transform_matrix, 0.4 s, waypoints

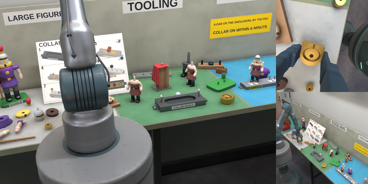R 338 -68 55, -8 4 -100, -92 39 9, 53. Base. Camera -739 190 691, 81 -37 -45, -44 -90 -5
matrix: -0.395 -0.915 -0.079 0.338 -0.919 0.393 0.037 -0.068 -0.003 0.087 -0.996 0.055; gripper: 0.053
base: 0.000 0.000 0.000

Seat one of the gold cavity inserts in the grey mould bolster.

matrix: -0.751 -0.657 -0.056 0.315 -0.660 0.749 0.062 -0.138 0.001 0.084 -0.996 0.092; gripper: 0.043
